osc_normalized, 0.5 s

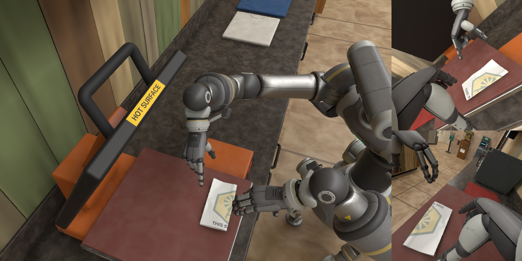R 823 -50 193, -24 25 -94, 71 70 1, 60, tips 13 -10 103, 13 89 104, 5 37 62, -8 34 56, -18 33 50. L 767 111 208, 11 -8 -99, -80 59 -13, 81, tips 12 11 103, 18 -86 105, 3 -89 105, -11 -89 102, -24 -85 87. Camera 1052 385 892, -27 -61 -74, -92 40 1

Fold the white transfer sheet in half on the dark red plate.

[-0.503, -0.447, 0.121, -0.003, -0.004, 0.001, -0.49, 0.000, 0.000, 0.000, 0.000, 0.000, 0.000, 0.000, 0.000, 0.000, 0.000, 0.000, 0.000, 0.000, 0.000, 0.000, -0.342, 0.271, 0.194, 0.000, 0.000, 0.000, -1.00, 0.000, 0.000, 0.000, 0.000, 0.000, 0.000, -0.002, -0.006, -0.001, 0.000, 0.000, 0.000, 0.000, 0.000, 0.000]
